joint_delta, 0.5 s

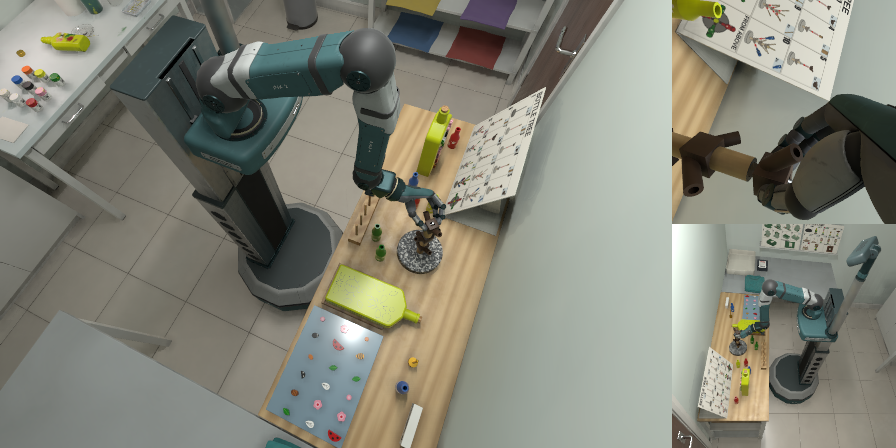R joints -7 61 123 -67 -65, 578 36 232, 65 -47 -60, 60 80 2, 25, tips 14 27 124, 21 66 125, 4 66 125. Torso joints 858. Base. Camera 550 -421 1163, -21 35 -91, 91 41 -6

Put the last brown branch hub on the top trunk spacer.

R499526489469480485t503519495i500487497m500495498 B500500500
